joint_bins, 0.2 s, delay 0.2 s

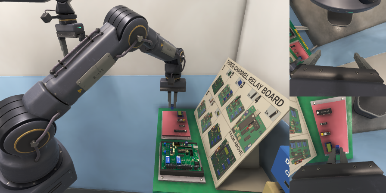R joints 15 48 3 63 -24 66 -26, 592 -355 76, 0 0 -100, -39 92 0, 12. L joints -44 25 1 83 -15 87 47, 377 -15 319, 0 0 -100, 0 100 0, 110. Torso joints 507. Base. Camera -75 -631 460, 76 49 -43, 52 -85 -4

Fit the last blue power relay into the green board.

144 108 127 156 129 115 114 22 128 128 128 128 128 128 128 255 128 128 128 128
